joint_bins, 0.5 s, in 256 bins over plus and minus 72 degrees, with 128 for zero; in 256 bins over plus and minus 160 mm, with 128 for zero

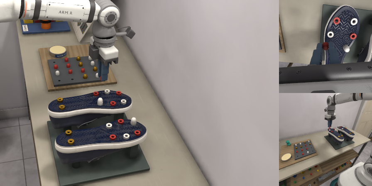R joints -11 12 91 0 77 -1, 538 93 979, 0 0 -100, 21 -98 0, 14. Torso joints 294. Base. Camera 281 -868 1663, 30 74 -60, 95 -31 10

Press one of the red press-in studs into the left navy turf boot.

152 134 120 128 130 104 0 128 128 128 128
